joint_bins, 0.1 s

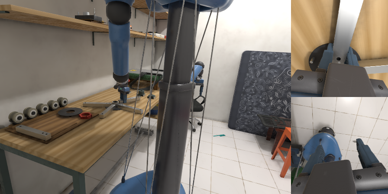R joints 69 -2 115 0 -113 -34, 199 -523 127, 0 0 -100, -57 -82 0, 76. L joints -29 23 65 0 -88 -52, 511 -24 35, 0 1 -100, -99 -15 0, 30. Torso joints 720. Base. Camera -716 576 483, 80 -53 -29, -54 -84 5

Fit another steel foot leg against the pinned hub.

128 128 128 128 128 128 206 128 128 126 128 130 128 0 128 128 128 128
